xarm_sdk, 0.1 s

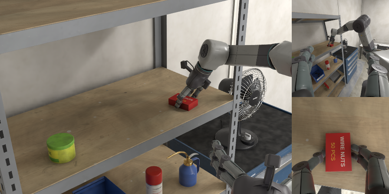R 477 -594 1423, 38 -28 -88, -55 -83 3, 58, tips 0 -43 145, 12 33 147, -12 32 146. L 350 81 1640, -8 -99 -7, -99 9 -15, 126, tips 0 75 145, 12 -74 147, -12 -74 147. Camera 480 660 2048, 10 -89 -44, -99 -10 -3
right.set_servo_cartesian([476.9, -593.9, 1423.0, 178.4, -28.2, -32.8])
right.set_gripper_position(394)
right.move_thumb(0.0, -43.1, 145.4)
right.move_index(11.5, 33.3, 146.7)
right.move_middle(-11.5, 31.7, 145.9)
left.set_servo_cartesian([349.7, 80.6, 1639.9, -114.6, -80.6, -160.1])
left.set_gripper_position(850)
left.move_thumb(0.0, 75.2, 145.4)
left.move_index(11.5, -74.1, 146.5)
left.move_middle(-11.5, -74.1, 146.5)

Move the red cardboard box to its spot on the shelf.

right.set_servo_cartesian([473.0, -592.0, 1427.7, 178.5, -28.1, -32.9])
right.set_gripper_position(532)
right.move_thumb(0.0, -54.1, 145.4)
right.move_index(11.5, 47.3, 146.7)
right.move_middle(-11.5, 50.7, 145.9)
left.set_servo_cartesian([349.7, 80.2, 1639.9, -114.7, -80.5, -160.0])
